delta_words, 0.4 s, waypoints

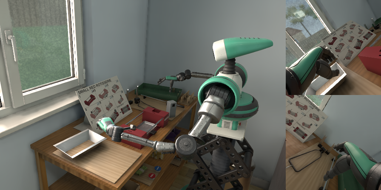R 209 596 1713, -39 91 13, -86 -41 29, 96, tips 15 -12 123, 21 106 124, 4 106 125, -13 107 122, -28 104 102. L -178 654 1100, -28 78 56, 42 63 -66, 38, tips 15 -20 125, 21 -74 125, 4 -74 125, -13 -75 122, -27 -76 110. Base. Camera 789, 2 37 93, 100 -5 0

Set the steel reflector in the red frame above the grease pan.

R right 0t500500500i500500500m500500500r500500500l500500500 L left 48 down 54 near 78 tipaway 6 ccw 19 tipleft 14 close 1t500500500i500501500m500500500r500500500l500500500
